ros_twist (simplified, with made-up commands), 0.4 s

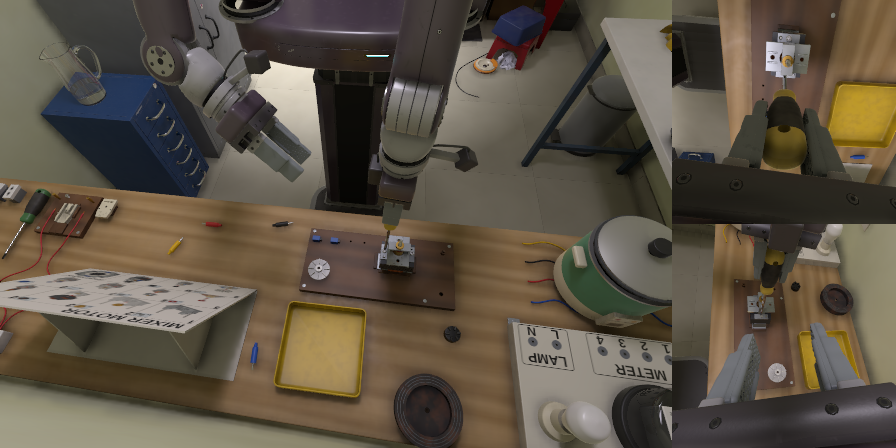R 399 -38 324, 25 75 -62, 92 1 38, 50. L 416 126 242, 1 0 -100, 99 -11 1, 33. Base. Camera 739 89 738, -49 -10 -87, -14 99 -4

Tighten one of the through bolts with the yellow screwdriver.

right_twist: {linear: {x: 0.000, y: 0.000, z: 0.000}, angular: {x: 0.00, y: 0.00, z: 0.00}}
right_gripper: {position: 0.050}
left_twist: {linear: {x: -0.001, y: -0.004, z: 0.000}, angular: {x: -0.03, y: -0.02, z: 2.16}}
left_gripper: {position: 0.000}
cmd_vel: {linear: {x: 0.000, y: 0.000}, angular: {z: 0.000}}
